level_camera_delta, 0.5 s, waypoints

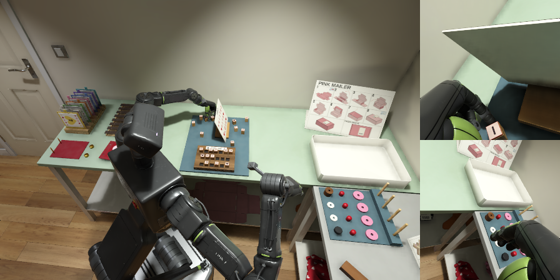R 243 816 493, 0 100 0, 78 0 62, 96, tips 15 -12 123, 21 106 124, 4 106 125, -13 107 122, -28 104 102. L -9 1066 1246, 16 97 -21, -80 0 -60, 10, tips 15 -29 124, 15 -65 125, 6 -43 74, -10 -40 66, -21 -39 59. Base. Camera 1107, -2 72 70, 100 2 0

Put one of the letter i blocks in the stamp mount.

R499500500 L500500500501500500490t501484495i502515496m500500497r500500497l501500497 B500500500
